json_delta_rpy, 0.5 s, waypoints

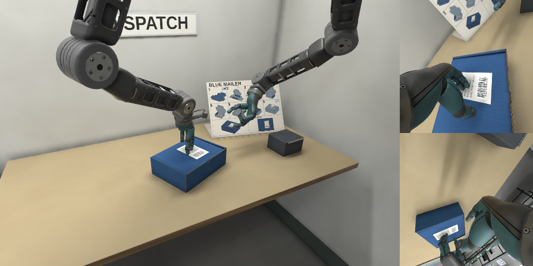R 329 -88 180, -16 96 -23, -59 -28 -76, 32, tips 15 15 125, 15 79 125, 6 43 74, -10 40 66. L 230 128 102, -22 7 -97, -94 26 23, 49, tips 15 -15 124, 23 -77 126, 6 -79 125, -10 -40 66. Base. Camera -604 257 577, 88 -18 -43, -21 -98 0

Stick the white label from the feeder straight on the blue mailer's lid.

{"right": {"position": {"x": -1.2, "y": -0.3, "z": -0.2}, "thumb": {"thumb_x": 0.1, "thumb_y": -0.3, "thumb_z": 0.0}, "index": {"index_x": -0.4, "index_y": 0.8, "index_z": 0.4}, "middle": {"middle_x": 0.0, "middle_y": 0.1, "middle_z": 0.0}, "ring": {"ring_x": 0.0, "ring_y": 0.0, "ring_z": 0.1}}, "left": {"position": {"x": -26.5, "y": -19.0, "z": -4.5}, "rotation": {"roll": 0.3, "pitch": 1.0, "yaw": -0.5}, "grip": 0.52, "thumb": {"thumb_x": 0.0, "thumb_y": -1.0, "thumb_z": 0.1}, "index": {"index_x": 2.2, "index_y": -3.0, "index_z": -0.2}, "middle": {"middle_x": 0.1, "middle_y": -0.2, "middle_z": 0.2}, "ring": {"ring_x": 0.0, "ring_y": 0.0, "ring_z": -0.6}}}
